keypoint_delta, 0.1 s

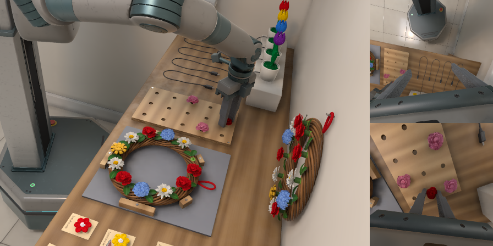R 222 706 854, 0 100 0, 71 0 70, 33. L 2 415 1187, 0 100 0, -8 0 100, 128. Camera 728, 8 65 76, 99 -12 0

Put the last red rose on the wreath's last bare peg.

R500496501506500506493500493 L500500500
